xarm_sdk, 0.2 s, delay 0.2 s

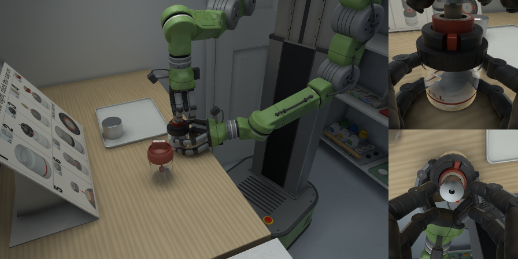R 499 -31 118, 0 1 -100, -44 -90 -1, 37, tips 19 -26 147, 18 27 147, -18 26 147, -18 -26 147. L 511 -37 30, 75 -64 -14, -65 -76 0, 57, tips 18 35 145, 18 -39 147, -18 -39 147, -18 35 145. Base. Camera 962 533 571, -55 -61 -58, -74 68 -1
right.set_servo_cartesian([498.7, -30.6, 118.3, -179.2, 0.2, -26.2])
right.set_gripper_position(248)
right.move_thumb(18.7, -26.0, 146.7)
right.move_index(18.4, 26.8, 146.9)
right.move_middle(-18.4, 26.2, 146.9)
right.move_ring(-18.4, -25.8, 146.8)
left.set_servo_cartesian([511.3, -37.1, 30.2, -179.0, -81.9, -41.4])
left.set_gripper_position(385)
left.move_thumb(18.2, 34.6, 145.3)
left.move_index(18.4, -38.6, 146.7)
left.move_middle(-18.4, -39.0, 146.5)
left.move_ring(-18.4, 35.2, 145.2)
base.move(0.0, 0.0, 0.0)

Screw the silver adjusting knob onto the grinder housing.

right.set_servo_cartesian([498.7, -45.5, 117.8, -179.4, -0.1, 24.3])
right.move_thumb(18.7, -26.6, 146.7)
right.move_index(18.4, 27.4, 146.9)
right.move_middle(-18.4, 25.8, 146.4)
right.move_ring(-18.4, -25.8, 147.0)
left.set_servo_cartesian([511.4, -37.1, 29.7, -179.9, -82.0, -40.5])
left.set_gripper_position(286)
left.move_thumb(18.2, 3.4, 135.1)
left.move_index(18.4, 7.6, 128.9)
left.move_middle(-18.4, 8.4, 128.5)
left.move_ring(-18.4, -8.6, 128.2)
